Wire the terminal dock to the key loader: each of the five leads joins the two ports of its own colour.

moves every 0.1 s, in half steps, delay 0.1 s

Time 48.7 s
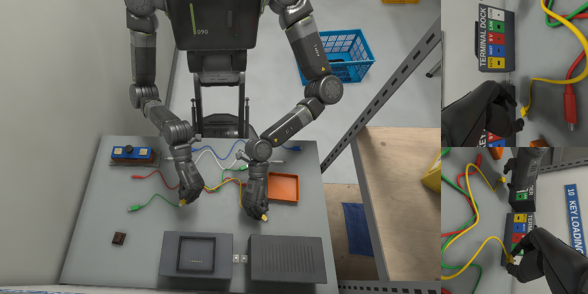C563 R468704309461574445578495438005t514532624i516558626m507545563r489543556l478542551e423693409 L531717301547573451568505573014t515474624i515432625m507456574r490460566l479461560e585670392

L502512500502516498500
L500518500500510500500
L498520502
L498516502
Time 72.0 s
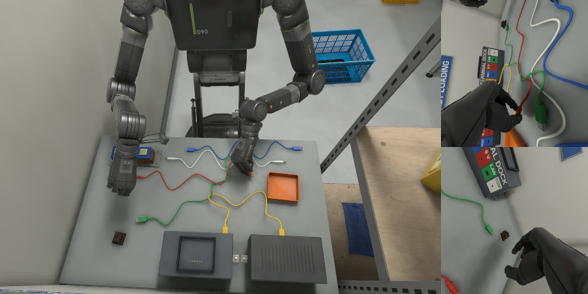C563 R419693317451587492516500401015t515526625i515568626m506543574r490540566l479539559e404685406 L521717339534581453577504564000t515463625i516442627m506456568r490459560l479460554e585692423

L500522502
hold
hold
hold
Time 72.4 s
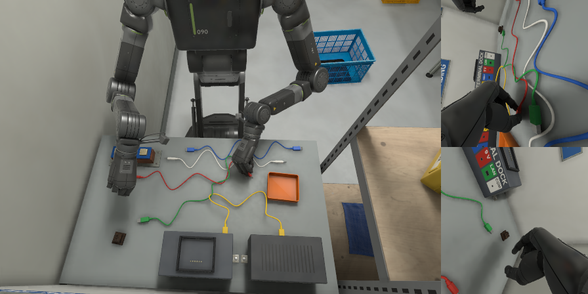C563 R419693317451587492516500401015t515526625i515568626m506543574r490540566l479539559e404685406 L521720339533582453579504561000t514463624i516442627m506456568r490459560l479459554e586692423

hold
hold
hold
L500498500
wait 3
L500500502
L500504502
L500504500l500500501
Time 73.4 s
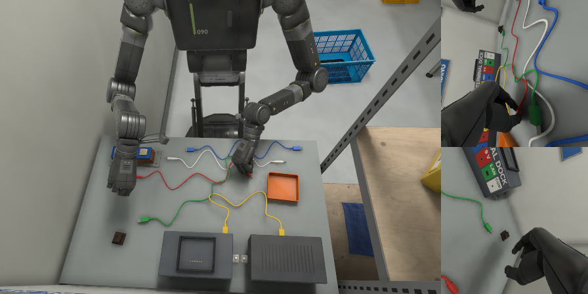C563 R419693317451587492516500401015t515526625i515568626m506543574r490540566l479539559e404685406 L521720339533582453579504562000t514463624i516442627m506456568r490459560l479459554e586692423

L502504500t500495499i501507498m500500501r500500501
L500500502m500500502l501501501
L500500504t500496499r500500502l501501501
L500500502l501501501
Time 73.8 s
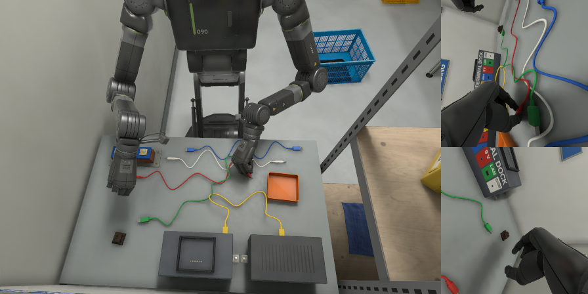C563 R419693317451587492516500401015t515526625i515568626m506543574r490540566l479539559e404685406 L521721339533582453579504562000t514463625i516442627m506456569r490459561l479460556e585692424

L502500498m500500501l500500501
L502500500
L500500502m500500501r500500501l500500501
hold
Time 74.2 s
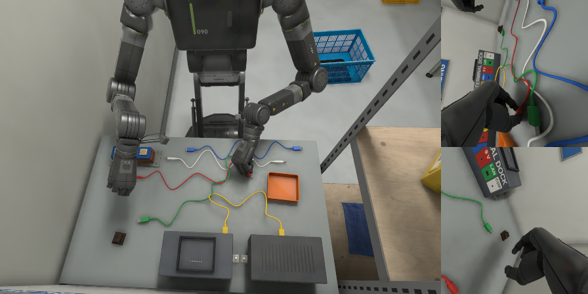C563 R419693317451587492516500401015t515526625i515568626m506543574r490540566l479539559e404685406 L521721339533582453579504562000t514464625i516443627m506456571r490459563l478460557e585692424

Li501506498
hold
hold
Lt501491498i502509498
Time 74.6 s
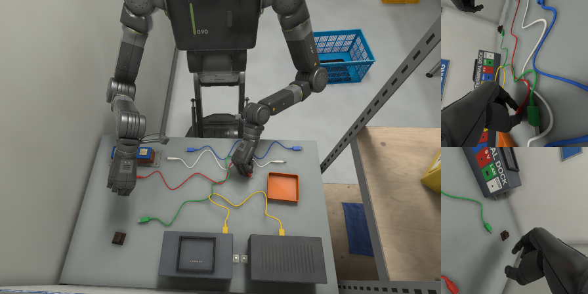C563 R419693317451587492516500401015t515526625i515568626m506543574r490540566l479539559e404685406 L521721339533582453579504562000t514464625i516442627m506456571r490459563l478461557e585692424

L500498500t501486496i502513496m500500498r500500498l501499498
Lt501485495i502515495m500500497r500500497
L500498500i502516495m500500497l501499498
L502492500t501490497i502512496m500500497r500500497l500500498
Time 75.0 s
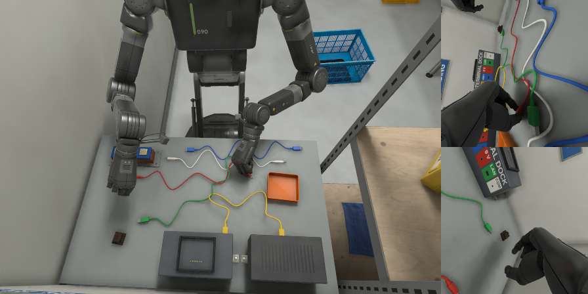C563 R419693317451587492516500401015t515526625i515568626m506543574r490540566l479539559e404685406 L521721339533582453579504562000t514462624i516443627m506456568r490459561l479460555e585692423

L502486502t500494498i501509497m500500497l500500498
L502476500r500499498
L500470502t501492498m500500499
L500464500r500499500
